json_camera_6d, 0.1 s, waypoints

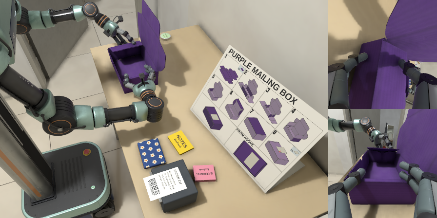R -112 -151 1097, -33 -66 68, 93 -34 12, 72, tips 0 -45 145, 12 44 147, -12 44 147. L -157 -306 1250, 76 63 18, 32 -11 -94, 80, tips 0 43 146, 12 -39 146, -12 -71 147. Base. Camera 1623, -1 -65 -76
{"right": {"position": [-0.112, -0.151, 1.097], "rotation": [-0.148, -0.676, -0.722, 0.934, -0.336, 0.123], "gripper": 0.072, "thumb": [0.000, -0.045, 0.145], "index": [0.012, 0.044, 0.147], "middle": [-0.012, 0.044, 0.147]}, "left": {"position": [-0.157, -0.306, 1.250], "rotation": [0.568, -0.772, 0.286, 0.319, -0.114, -0.941], "gripper": 0.080, "thumb": [0.000, 0.043, 0.146], "index": [0.012, -0.039, 0.146], "middle": [-0.012, -0.071, 0.147]}, "base": [0.000, 0.000, 0.000]}

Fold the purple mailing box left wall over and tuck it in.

{"right": {"position": [-0.114, -0.144, 1.106], "rotation": [-0.167, -0.671, -0.723, 0.934, -0.342, 0.102], "gripper": 0.074, "thumb": [0.000, -0.047, 0.146], "index": [0.012, 0.044, 0.147], "middle": [-0.012, 0.044, 0.146]}, "left": {"position": [-0.156, -0.303, 1.252], "rotation": [0.560, -0.801, 0.212, 0.343, -0.009, -0.939], "gripper": 0.077, "thumb": [0.000, 0.044, 0.146], "index": [0.012, -0.033, 0.146], "middle": [-0.012, -0.066, 0.148]}, "base": [0.000, 0.000, 0.000]}
